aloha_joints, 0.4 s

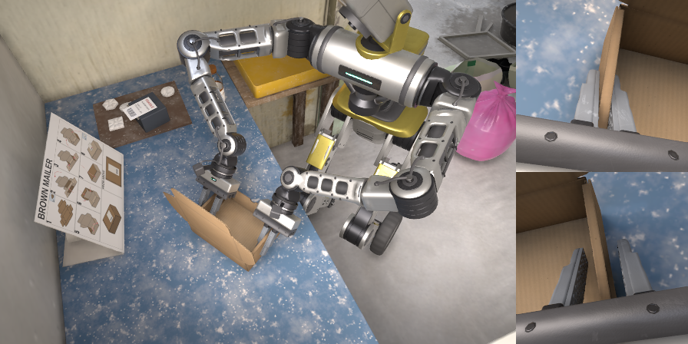R joints 96 46 -122 110 36 -54 92, 533 -206 30, 66 -1 -75, -2 -100 0, 32. L joints 86 10 -112 94 -146 72 -75, 535 -11 28, 73 -1 -68, -1 -100 1, 8. Torso joints 253. Base. Camera 887 305 975, -46 -40 -79, -60 80 -5
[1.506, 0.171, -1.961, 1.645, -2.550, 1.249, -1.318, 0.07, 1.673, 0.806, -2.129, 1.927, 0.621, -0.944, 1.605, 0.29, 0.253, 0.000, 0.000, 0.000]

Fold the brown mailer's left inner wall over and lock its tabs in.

[1.501, 0.221, -1.983, 1.755, -2.600, 1.309, -1.248, 0.00, 1.836, 0.872, -2.105, 1.997, 0.825, -0.994, 1.493, 0.37, 0.256, 0.000, 0.000, 0.000]
